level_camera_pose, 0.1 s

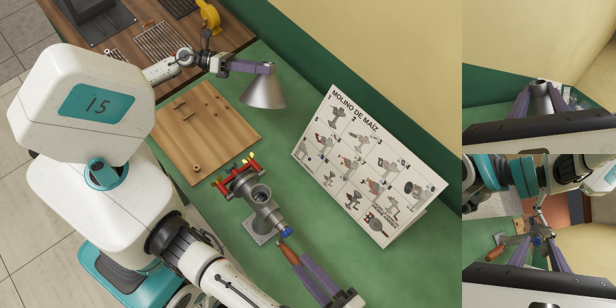R 84 1082 265, -61 1 79, 28 -93 22, 46. L 24 1012 837, 97 0 -24, -18 -65 -74, 44. Base. Camera 2096, -8 88 48, 100 9 0
R521770316439501579528407522046 L506753459597500476482435426044 B500500500

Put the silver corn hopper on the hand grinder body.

L505752448595500468482417447034
